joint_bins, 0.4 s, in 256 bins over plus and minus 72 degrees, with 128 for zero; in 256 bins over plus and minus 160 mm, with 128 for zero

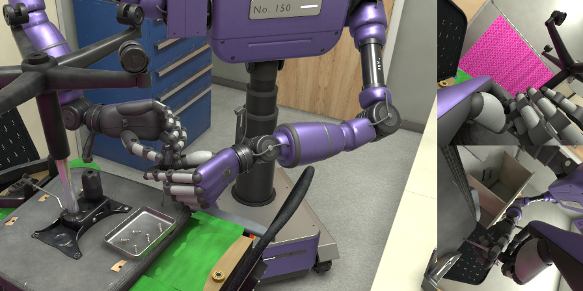R joints 2 114 -55 128 -125 -62 97, 544 -501 900, 97 25 0, -25 97 0, 26, tips 25 57 217, 36 106 220, 7 111 219, -22 101 213, -48 105 191. L joints 56 -8 -82 80 13 -14 119, 544 -538 838, -38 -91 -14, -92 38 1, 0, tips 26 -68 217, 30 -90 220, 11 -78 110, -18 -75 98, -39 -73 89. Torso joints 329. Camera 1647 -705 1605, -81 26 -52, 29 96 2

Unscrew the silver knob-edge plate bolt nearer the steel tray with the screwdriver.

128 128 128 127 128 128 129 16 128 128 128 128 128 128 128 128 128 128 128 128 128 128 128 128 128 128 128 128 128 128 0 128 128 128 128 128 128 128 128 128 128 128 128 128 128 128 128
